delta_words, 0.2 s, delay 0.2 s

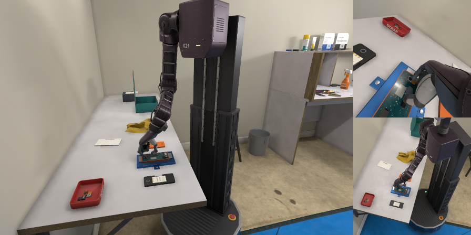R -130 468 778, 16 98 -13, -97 13 -18, 12, tips 15 23 90, 13 59 96, 5 36 62, -8 34 55, -18 32 50. Base. Camera 1257, 0 34 94, 100 1 0

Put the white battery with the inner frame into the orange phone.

R right 5 up 17 near 15 tipnear 1 ccw 9 open 17t498488500i499510496m500500500r500500500l501500499 B500500500
